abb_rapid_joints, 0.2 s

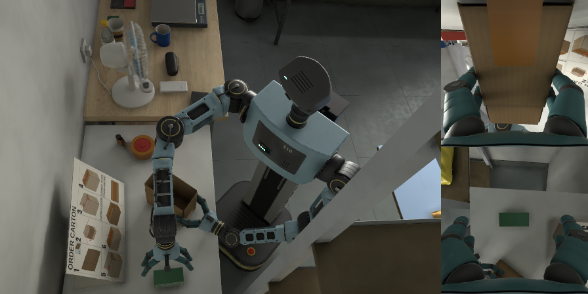R joints 89 17 -98 65 93 -62 88, 615 -30 224, 23 25 -94, 76 -65 1, 112, tips 18 -78 124, 19 78 124, -19 78 124, -19 -78 124. L joints 13 9 -55 69 134 -38 147, 379 -163 96, 16 -99 0, 99 16 0, 105, tips 19 60 131, 19 -61 131, -19 -62 132, -19 61 131. Torso joints 758. Base. Camera 792 191 1489, -44 -27 -85, -66 75 10
T_ROB_R: MoveAbsJ [88.7,17.2,-98.3,65.2,92.6,-61.7,88.4], vmax, fine, tool0;
T_ROB_R: g_MoveTo 111.7;
T_ROB_R: Set_thumb [18.1,-77.7,123.6];
T_ROB_R: Set_index [18.6,77.9,124.0];
T_ROB_R: Set_middle [-18.6,77.9,123.8];
T_ROB_R: Set_ring [-18.6,-77.9,123.7];
T_ROB_L: MoveAbsJ [13.3,8.7,-54.7,69.0,133.9,-37.9,146.7], vmax, fine, tool0;
T_ROB_L: g_MoveTo 104.7;
T_ROB_L: Set_thumb [18.6,59.9,131.1];
T_ROB_L: Set_index [18.6,-61.0,131.2];
T_ROB_L: Set_middle [-18.6,-61.6,131.5];
T_ROB_L: Set_ring [-18.6,61.5,131.5];
Set_torso [758.0];
Set_base [0.0,0.0,0.0];

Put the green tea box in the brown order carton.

T_ROB_R: MoveAbsJ [86.4,16.7,-99.0,64.2,91.4,-59.5,88.0], vmax, fine, tool0;
T_ROB_R: Set_thumb [18.2,-77.8,123.6];
T_ROB_R: Set_index [18.6,77.9,123.9];
T_ROB_R: Set_middle [-18.6,77.9,123.6];
T_ROB_R: Set_ring [-18.6,-77.9,123.5];
T_ROB_L: MoveAbsJ [13.3,8.7,-54.7,69.1,133.9,-37.8,146.8], vmax, fine, tool0;
T_ROB_L: g_MoveTo 90.2;
T_ROB_L: Set_thumb [18.6,47.2,133.6];
T_ROB_L: Set_index [18.6,-38.2,135.1];
T_ROB_L: Set_middle [-18.6,-44.4,135.4];
T_ROB_L: Set_ring [-18.6,45.4,134.8];
Set_base [-0.1,0.3,0.0];
